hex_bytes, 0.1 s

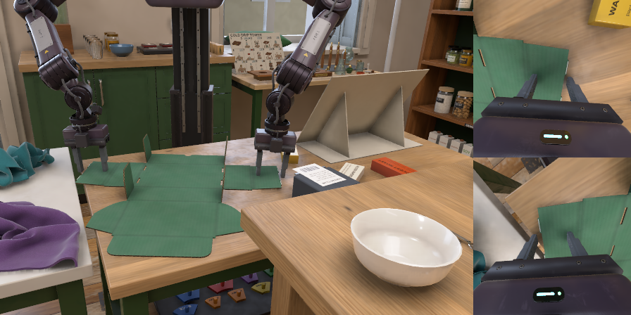R -398 469 1038, 6 100 0, 100 -6 0, 60. L 111 469 1036, -6 100 0, 100 6 0, 60. Base. Camera 484, 1 38 92, 100 -3 0

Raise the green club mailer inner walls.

8018147F180080080074F7FB7F37F1800800800741800800800
